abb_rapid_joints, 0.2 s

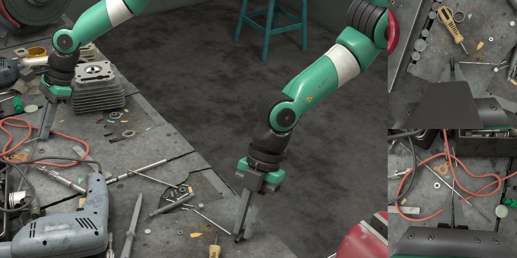R joints 35 7 53 18 -39 139, 312 -361 17, 41 -5 -91, -11 -99 1, 2. L joints -21 -20 80 -18 -42 43, 200 179 15, 38 8 -92, 19 -98 0, 10. Torso joints 485. Base. Camera 714 539 721, -57 -56 -60, -70 71 1
T_ROB_R: MoveAbsJ [35.1,7.4,52.7,17.8,-39.5,139.1], vmax, fine, tool0;
T_ROB_R: g_MoveTo 2.4;
T_ROB_L: MoveAbsJ [-20.5,-20.2,80.3,-18.3,-41.8,43.4], vmax, fine, tool0;
T_ROB_L: g_MoveTo 9.7;
Set_torso [485.3];
Set_base [0.0,0.0,0.0];

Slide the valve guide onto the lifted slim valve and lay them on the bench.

T_ROB_R: MoveAbsJ [34.3,5.2,54.9,17.9,-37.2,134.3], vmax, fine, tool0;
T_ROB_R: g_MoveTo 0.3;
T_ROB_L: MoveAbsJ [-20.5,-20.6,81.5,-18.0,-42.6,43.0], vmax, fine, tool0;
T_ROB_L: g_MoveTo 0.0;
